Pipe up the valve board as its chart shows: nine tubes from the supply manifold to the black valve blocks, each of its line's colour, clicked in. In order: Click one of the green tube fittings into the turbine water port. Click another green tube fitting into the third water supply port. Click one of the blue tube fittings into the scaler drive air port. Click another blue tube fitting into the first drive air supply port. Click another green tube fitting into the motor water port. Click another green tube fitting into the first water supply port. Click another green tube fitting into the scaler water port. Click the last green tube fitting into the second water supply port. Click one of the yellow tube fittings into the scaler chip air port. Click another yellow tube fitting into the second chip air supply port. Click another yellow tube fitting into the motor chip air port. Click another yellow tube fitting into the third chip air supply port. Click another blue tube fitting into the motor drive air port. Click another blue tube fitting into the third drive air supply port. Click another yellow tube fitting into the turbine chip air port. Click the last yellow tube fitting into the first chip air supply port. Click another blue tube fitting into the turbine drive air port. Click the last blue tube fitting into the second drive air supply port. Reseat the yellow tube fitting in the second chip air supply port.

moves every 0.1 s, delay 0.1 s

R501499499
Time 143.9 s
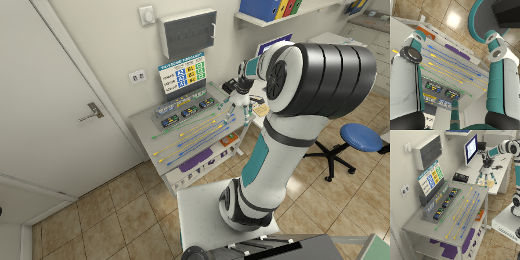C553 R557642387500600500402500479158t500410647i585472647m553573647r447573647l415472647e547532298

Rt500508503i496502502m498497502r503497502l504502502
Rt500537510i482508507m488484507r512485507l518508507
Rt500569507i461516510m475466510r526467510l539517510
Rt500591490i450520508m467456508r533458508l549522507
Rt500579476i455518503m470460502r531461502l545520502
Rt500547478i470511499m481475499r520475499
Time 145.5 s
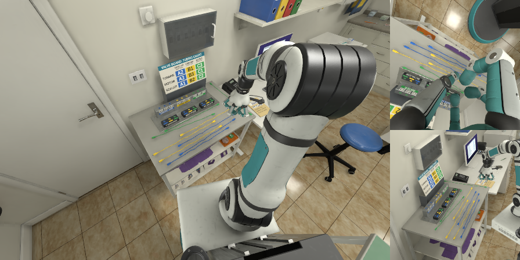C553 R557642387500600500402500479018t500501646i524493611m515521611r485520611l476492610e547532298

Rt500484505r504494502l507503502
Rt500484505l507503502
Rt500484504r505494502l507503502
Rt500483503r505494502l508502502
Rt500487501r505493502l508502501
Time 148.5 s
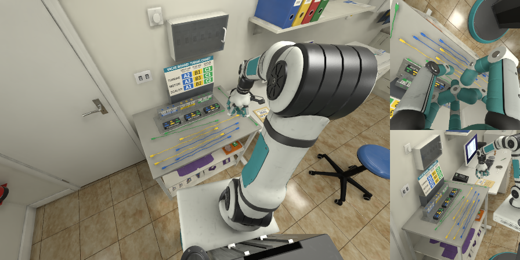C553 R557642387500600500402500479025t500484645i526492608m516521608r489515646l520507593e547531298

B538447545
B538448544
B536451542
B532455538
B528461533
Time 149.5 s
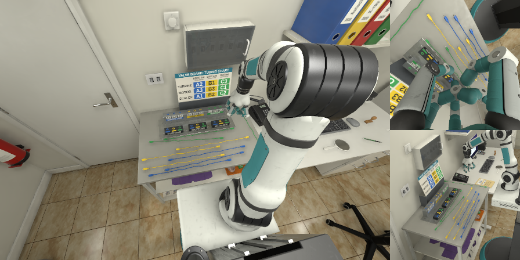C554 R557642386500600500402500479026t500484645i526492608m516521608r488517647l520507593e546531296

hold
hold
hold
hold
hold
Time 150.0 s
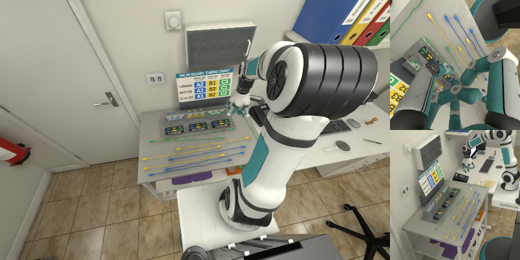C553 R557642387500600500402500479026t500484645i526492608m516521608r488517647l520507593e547531298

hold
hold
R501503499e500503500
R501510499e500511500
R501517499e500518500
R500519499e500521499
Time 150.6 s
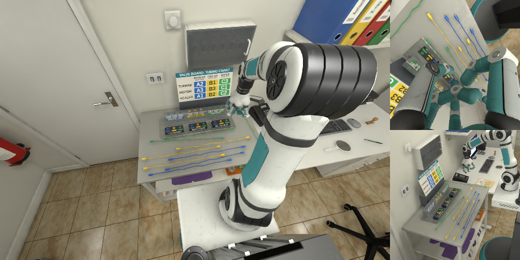C553 R557642387500600500402500479026t500484645i526492608m516521608r488517647l520507593e547533298

R500516499e500518499
R501509499e500511499
hold
hold
hold
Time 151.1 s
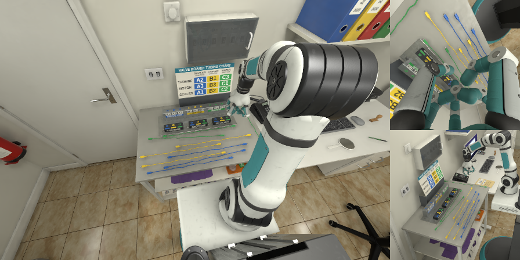C553 R557641387500600500402500479026t500484645i526492608m516521608r488517647l520507593e547531298

hold
hold
R492499500500499500500
R483499501500498501500
R474504502499500502500
R467510502497503503500
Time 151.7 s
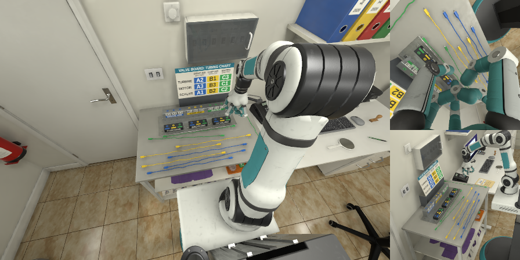C553 R552642388499600500403499478026t500484645i526492608m516521608r488517647l520507593e545532299

R461516503495505504500
R457520504494508505500
R455521504494510506500
R455521504494512506500
R456522503493513507500
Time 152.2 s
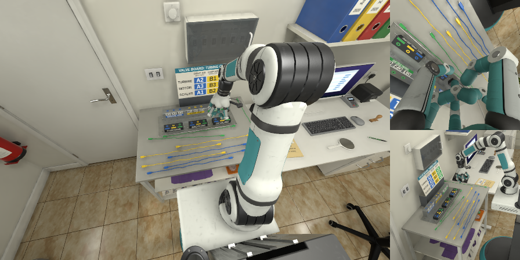C553 R531651389492599491401491490026t500484645i526492608m516521608r488517647l520507593e542535308

R456523504493514507500
R458523504493515507500
R459522503493516507500
R460520504493516507500
R462520504493515507500
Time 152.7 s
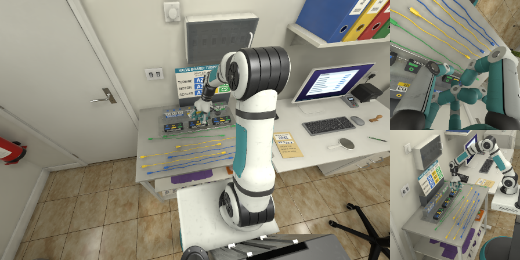C553 R504665391475595480405480522026t500484645i526492608m516521608r488517647l520507593e534545324

R463520503493515507500
R463520503493516507500
R462521503493516508500
R462521503493516508500
R462521504493516507500
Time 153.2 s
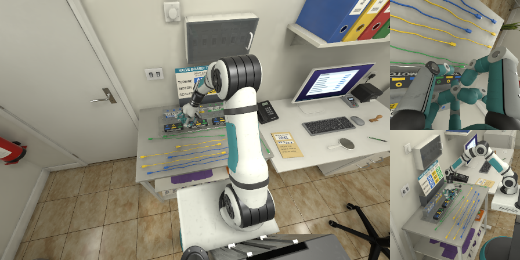C553 R484675392460589477416475549026t500484645i526492608m516521608r488517647l520507593e528553332

R461522504493515507500
R459523503493515508500
R458524503493515508500
R458525503494514507500
R459526502495513506500
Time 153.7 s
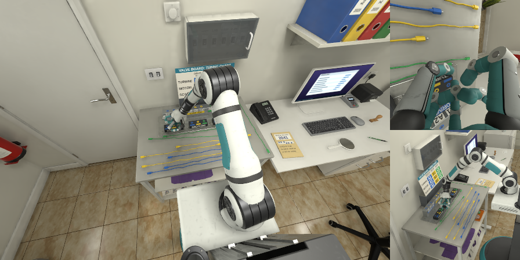C553 R458690394442578478440476576026t500484645i526492608m516521608r488517647l520507593e518568342

R462525501495511506500
R466523501496509505500
R471521501498507504500
R477519500499505503500
R483515499
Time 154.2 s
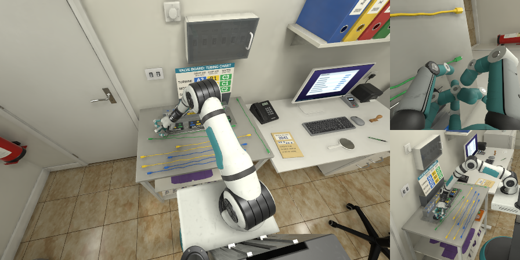C554 R438703395432572483455478587026t500484645i526492608m516521608r488517647l520507593e508582346

R489512499
R495506499500500501500
hold
hold
hold
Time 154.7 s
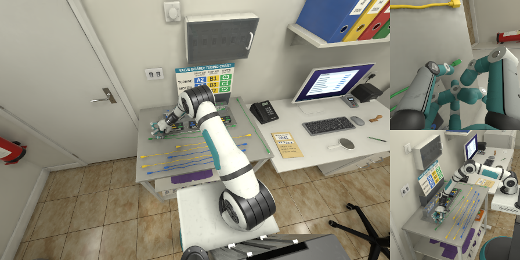C554 R433708394431571483456479587026t500484645i526492608m516521608r488517647l520507593e507585346

hold
hold
hold
R501498500
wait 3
R492506497500501500500
R483513495500502500500
R481515494501502500500
